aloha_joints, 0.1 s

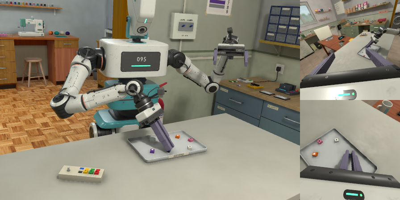R joints 56 30 -55 107 51 -75 21, 555 -37 28, 48 41 -78, 65 -76 0, 11. L joints -4 55 68 126 -67 88 -15, 358 361 308, 76 -58 -30, -62 -78 -6, 128. Torso joints 344. Base. Camera 1401 -536 518, -86 41 -30, 41 91 7
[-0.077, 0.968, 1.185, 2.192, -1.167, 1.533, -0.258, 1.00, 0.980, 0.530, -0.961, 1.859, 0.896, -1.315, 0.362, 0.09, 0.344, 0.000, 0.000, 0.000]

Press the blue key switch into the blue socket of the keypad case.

[-0.077, 0.968, 1.185, 2.192, -1.166, 1.534, -0.258, 1.00, 1.008, 0.529, -0.944, 1.867, 0.923, -1.348, 0.365, 0.00, 0.344, 0.000, 0.000, 0.000]
